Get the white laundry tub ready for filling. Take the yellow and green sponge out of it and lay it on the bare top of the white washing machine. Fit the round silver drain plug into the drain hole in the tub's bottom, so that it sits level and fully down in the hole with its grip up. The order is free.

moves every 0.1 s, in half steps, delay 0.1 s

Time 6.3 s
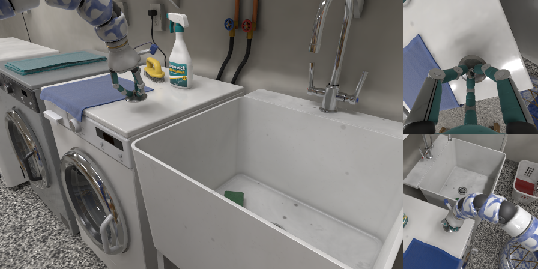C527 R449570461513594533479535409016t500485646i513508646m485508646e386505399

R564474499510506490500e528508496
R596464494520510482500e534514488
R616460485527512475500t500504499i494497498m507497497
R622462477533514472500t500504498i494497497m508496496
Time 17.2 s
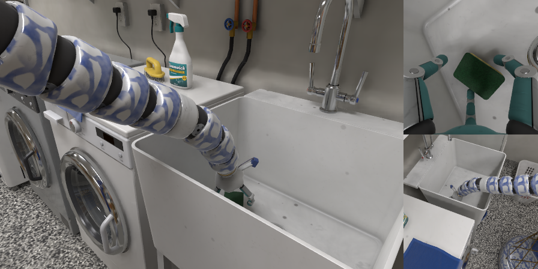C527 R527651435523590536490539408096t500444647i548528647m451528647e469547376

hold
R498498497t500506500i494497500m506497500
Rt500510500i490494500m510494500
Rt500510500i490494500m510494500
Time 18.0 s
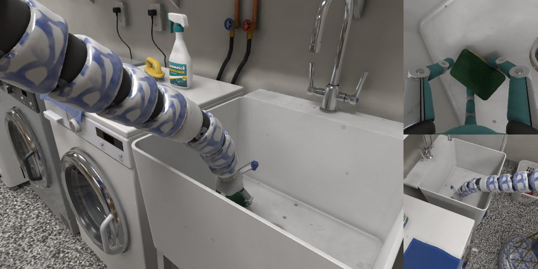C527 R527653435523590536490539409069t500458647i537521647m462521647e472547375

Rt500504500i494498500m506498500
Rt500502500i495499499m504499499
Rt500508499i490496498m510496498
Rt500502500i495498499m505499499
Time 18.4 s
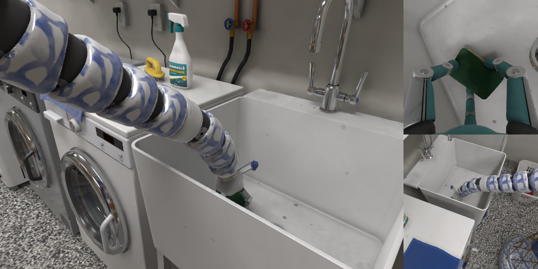C527 R527653435523590536490539409059t500465647i534518647m466518647e472547375

Rt500505498i489495497m511495497
R497494499t500508497i485493495m516493495
R497480499t500507498i486494496m514493496
R497466499i490496498m510496498
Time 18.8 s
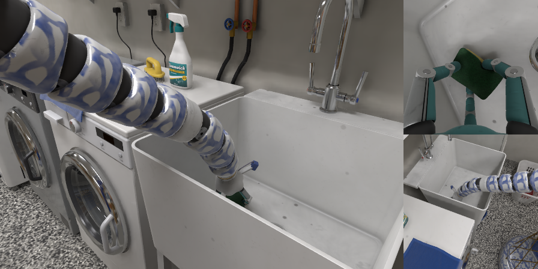C527 R527653435523590536490539409048t500471645i529515646m470515646e472547375

R499454498t500499501i495500499m505499499
R501446502i496501500m504500500
R499446498t500498502i496501500m504501500
R499444498t500498501i497501500m504501500
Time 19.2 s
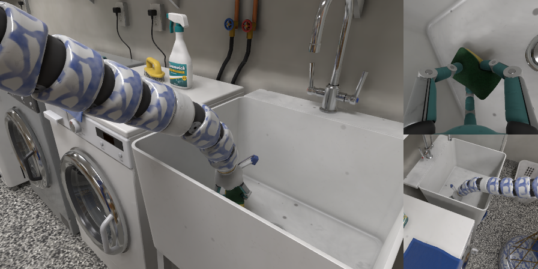C527 R527647435523590536490539409043t500474645i528513646m471514646e465546378

R500456496m504500500
R496472497m504500499
hold
Ri496500499
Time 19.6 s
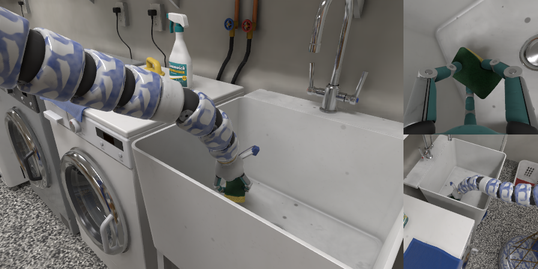C527 R527640435523590537490540409047t500472646i530514647m470515647e458542384

hold
Rt500499500m505500499
hold
hold
hold
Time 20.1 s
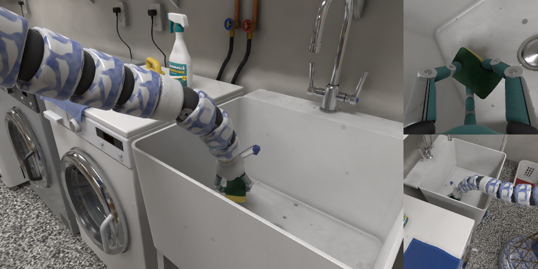C527 R527639435523590536490539409049t500471646i531515647m469516647e458542384

hold
R498472501502502499500
R501448502505502497500
R500422504509504492500
R504408500513504490500
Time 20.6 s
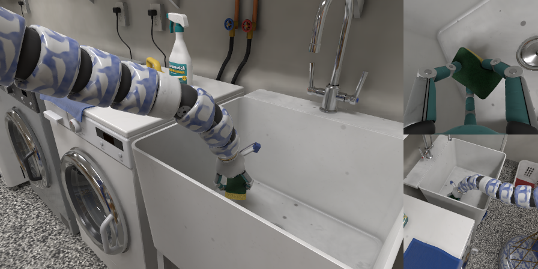C527 R527636436524590537490540409049t500471646i531515647m469516647e456540386

R505400502515504489500
R508392498517506486500
R506388499521506484500e451448527
R502392499522506486500e452462518
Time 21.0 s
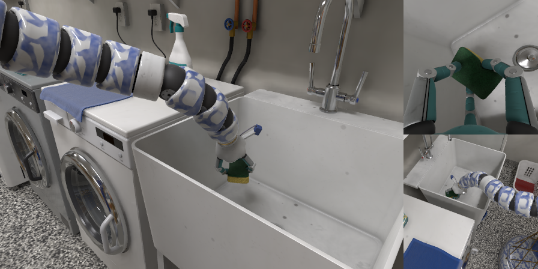C527 R528620436530585544490549413049t500471646i531515647m469516647e447532393

R504394500522506486500e452476509
R507396501522508486500e454486503
R506390503523508485500e453488501
R504382507525508484500e453486501
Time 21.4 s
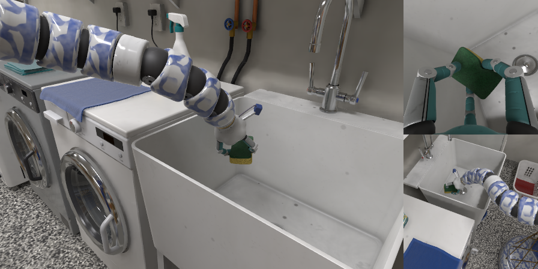C527 R529602436538576553491560420049t500471646i531515647m469516647e439526396

R500378509523508485500e455486502
R493378513523508487500e454484503
R486380517519508489500e453482506
R474390524517508493500e448482509
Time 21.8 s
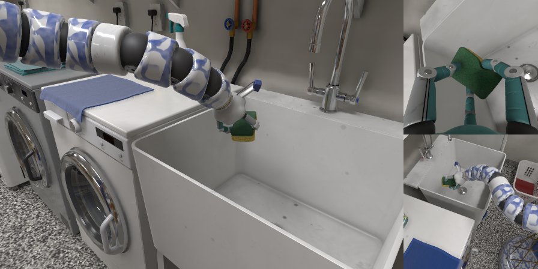C527 R530583437547565560493570429049t500471646i531515647m469516647e431523396

R466398526513508495500e444480511
R458408531511508496500e440482511
R446422535508508498500e434480514
R436434538505508502500e429482512
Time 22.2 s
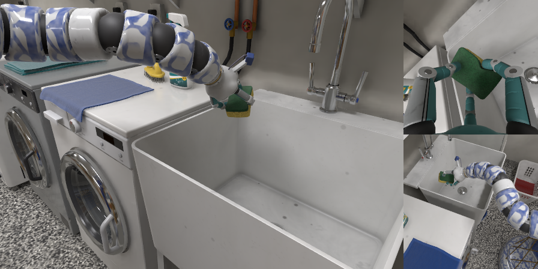C527 R525566441551559563492576435049t500471646i531515647m469516647e422520397

R429446540502508503500e427482513
R421456542500508504500e423480514
R416466543497508506500e422482512
R407476547496508509500e420480513
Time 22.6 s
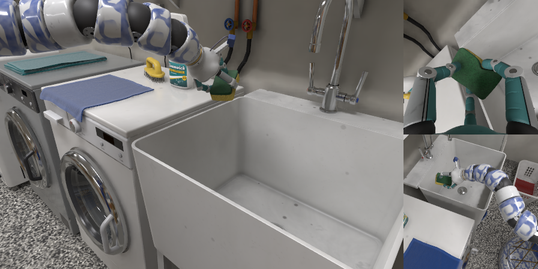C527 R514557448553559561488577437049t500471646i531515647m469516647e410517399

R399486550491508512500e421480515
R391494552487508514500e421482515
R384502554484508516500e427500513
R380504556480508518500e440520511
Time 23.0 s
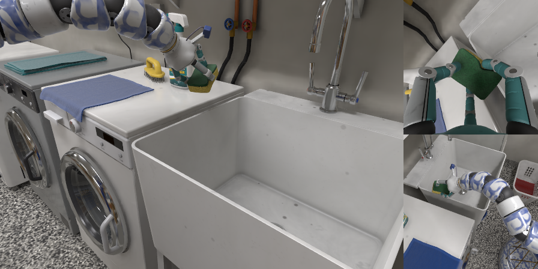C527 R498555456551565556480573434049t500471646i531515647m469516647e397513402

R379506559479508519500e457538513
R378514557476510523500e467528523
R381534553476510523500e465512527
R390560548477508520500e466506526
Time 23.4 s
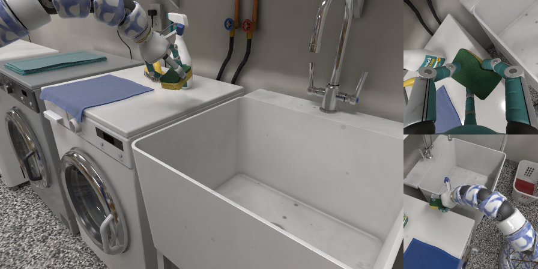C527 R478557466546576546470562427049t500471646i531515647m469516647e387517404

R405580539480504518500e477512520
R432586522485502513500e489522509
R458578510490500510500e499526498
R478560501
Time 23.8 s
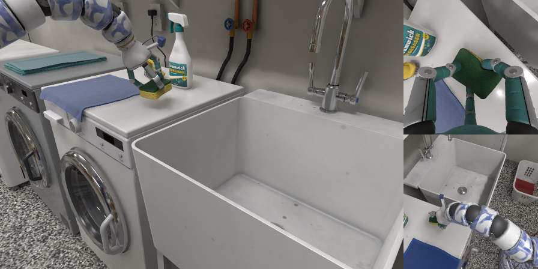C527 R462569473539585534461549422049t500471646i531515647m469516647e383519407

R488540500
R493522499
hold
hold
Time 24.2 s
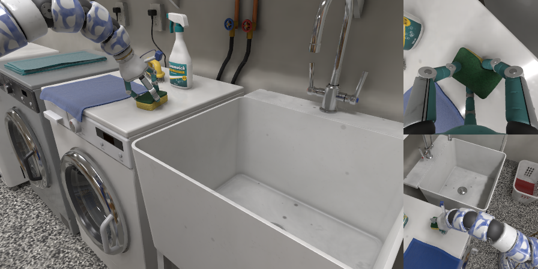C527 R459577473537587532460546421049t500471646i531515647m469516647e383523406

Rt500500501
hold
hold
hold
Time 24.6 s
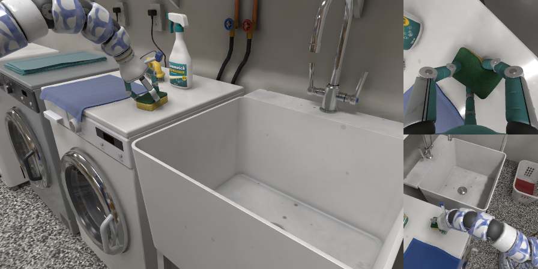C527 R459578473537587532460546421049t500471647i531515647m469516647e383523406

R499496498
R500496496
hold
hold
R499498498
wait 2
Rt500498500i496501500m504500500
Rt500492500i502504500m498503500
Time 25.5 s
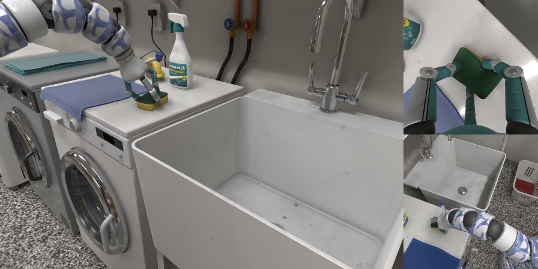C527 R459578473537587532460546421049t500471647i531515647m469516647e383523406

Rt500483500i510508500m491507500
Rt500480500i512509499m488509499
Ri511508499m490508499
hold
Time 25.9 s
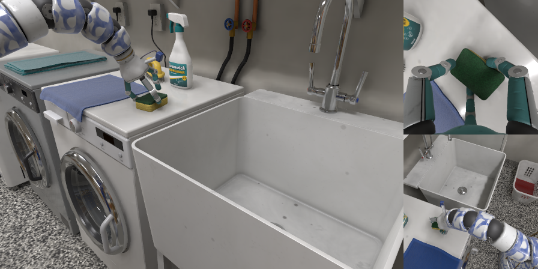C527 R459578473537587532460546421072t500456647i539521647m461522647e383523406

Ri503502500m498502500
Ri500501500
R499490498t500494500i504503500m495503500
R499470498
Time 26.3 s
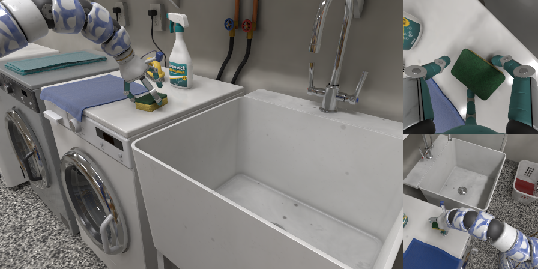C527 R459578473537587532460546421087t500449647i545526647m455526647e383523406

R498440497m496502500
R496408493i502501500
R490386487
R490372478e482442521
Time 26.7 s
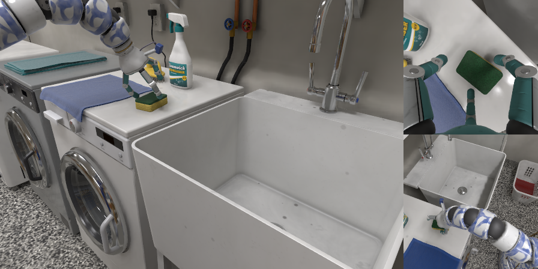C527 R459570473537587532460546421097t500443647i549528647m451528647e382519408

R487368473
R486368471e474426524
R486386471e472420523
R488412475
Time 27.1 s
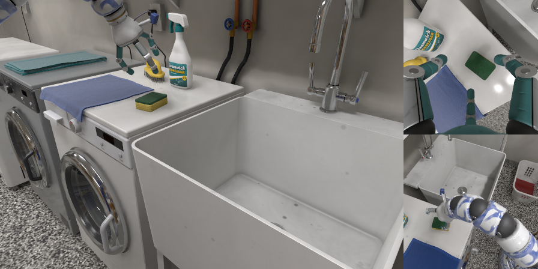C527 R458549469537587533461547421097t500443647i549528647m451528647e379508411

R490440483
R494468490
R497484495
hold
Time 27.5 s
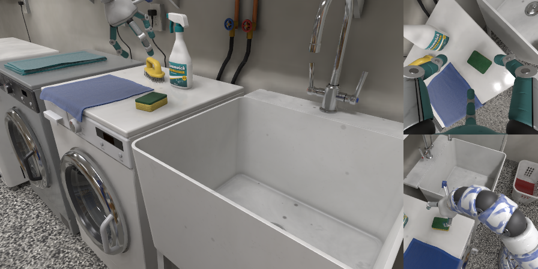C527 R456537466537587533460546421097t500443647i549528647m451528647e376499414

hold
hold
hold
hold
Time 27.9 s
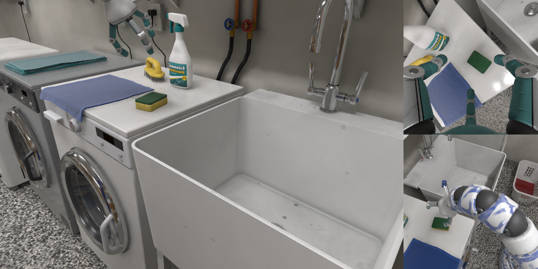C527 R456536466537587532460546421097t500443647i549528647m451528647e376499414

hold
hold
hold
hold
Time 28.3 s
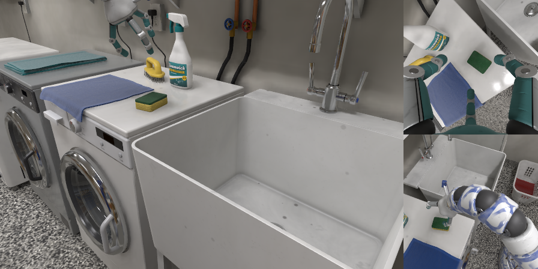C527 R456536466537587532460546421097t500443647i549528647m451528647e376499414

hold
hold
hold
hold
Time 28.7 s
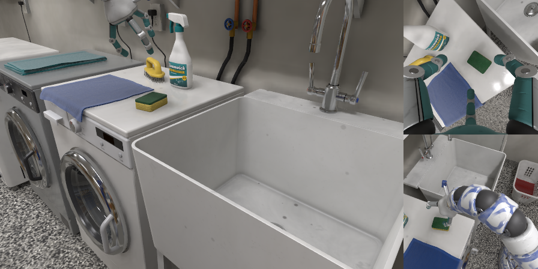C527 R456536466537587532460546421097t500443647i549528647m451528647e376499414

done
